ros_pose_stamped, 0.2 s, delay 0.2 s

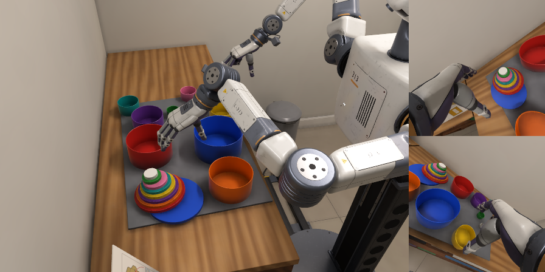R 356 -438 273, 12 4 -99, 99 2 12, 96, tips 15 -12 123, 24 105 124, 6 106 125, -10 40 66, -22 39 60. L 623 -44 312, 0 0 -100, -100 0 0, 96, tips 15 12 123, 21 -106 124, 4 -106 125, -13 -107 122, -28 -104 102. Base. Camera 689 682 935, -13 -75 -64, -98 18 -1
right_pose: {position: {x: 0.3565, y: -0.4384, z: 0.2728}, orientation: {x: 0.698, y: 0.713, z: 0.055, w: 0.028}}
right_gripper: {position: 0.0960}
right_thumb: {thumb_x: 0.0150, thumb_y: -0.0123, thumb_z: 0.1230}
right_index: {index_x: 0.0237, index_y: 0.1054, index_z: 0.1243}
right_middle: {middle_x: 0.0061, middle_y: 0.1063, middle_z: 0.1253}
right_ring: {ring_x: -0.0102, ring_y: 0.0399, ring_z: 0.0664}
right_little: {little_x: -0.0216, little_y: 0.0388, little_z: 0.0597}
left_pose: {position: {x: 0.6234, y: -0.0442, z: 0.3117}, orientation: {x: -0.708, y: 0.707, z: 0.000, w: 0.000}}
left_gripper: {position: 0.0960}
left_thumb: {thumb_x: 0.0150, thumb_y: 0.0120, thumb_z: 0.1231}
left_index: {index_x: 0.0211, index_y: -0.1056, index_z: 0.1242}
left_middle: {middle_x: 0.0040, middle_y: -0.1062, middle_z: 0.1253}
left_ring: {ring_x: -0.0126, ring_y: -0.1069, ring_z: 0.1215}
left_little: {little_x: -0.0281, little_y: -0.1044, little_z: 0.1022}
base: {forward: 0.0000, left: 0.0000, turn_left: 0.000}

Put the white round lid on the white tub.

right_pose: {position: {x: 0.4405, y: -0.4074, z: 0.3047}, orientation: {x: 0.687, y: 0.692, z: 0.191, w: 0.109}}
right_thumb: {thumb_x: 0.0149, thumb_y: -0.0120, thumb_z: 0.1231}
right_index: {index_x: 0.0238, index_y: 0.1054, index_z: 0.1243}
right_middle: {middle_x: 0.0054, middle_y: 0.1063, middle_z: 0.1253}
right_ring: {ring_x: -0.0102, ring_y: 0.0400, ring_z: 0.0662}
right_little: {little_x: -0.0212, little_y: 0.0384, little_z: 0.0604}
left_pose: {position: {x: 0.6235, y: -0.0443, z: 0.3115}, orientation: {x: -0.707, y: 0.707, z: 0.000, w: 0.000}}
